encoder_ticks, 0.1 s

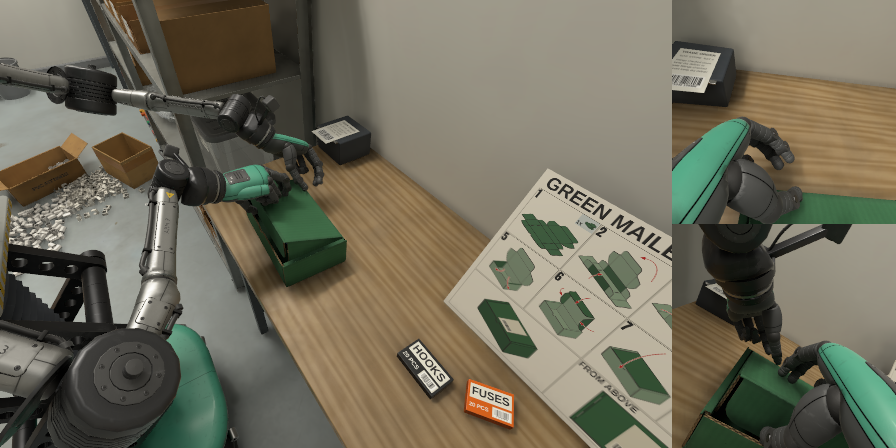R joints 50 36 -76 116 -5 -73 84, 500 -27 896, 38 12 -92, 93 -2 38, 60, tips 15 9 125, 23 84 125, 6 84 125, -10 40 66, -21 39 59. L joints 57 26 -64 80 42 -47 87, 615 -6 882, 5 -68 -73, -93 -29 21, 27, tips 16 -26 124, 24 -68 125, 6 -68 125, -10 -40 66, -21 -39 59. Torso joints 289. Base. Camera 338 -581 1394, 36 60 -72, 86 -51 1
2616,2462,1189,3365,1996,1220,3005,60,15,9,125,23,84,125,6,84,125,-10,40,66,-21,39,59,2692,2345,1318,2956,2527,1517,3039,27,16,-26,124,24,-68,125,6,-68,125,-10,-40,66,-21,-39,59,289,0,0,2048

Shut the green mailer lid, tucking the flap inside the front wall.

2621,2456,1191,3361,2012,1210,2994,62,15,10,125,23,90,125,6,90,125,-9,40,67,-21,39,59,2689,2345,1315,2954,2525,1518,3036,32,6,-21,124,24,-67,125,6,-68,125,-10,-40,66,-21,-39,59,289,0,0,2048
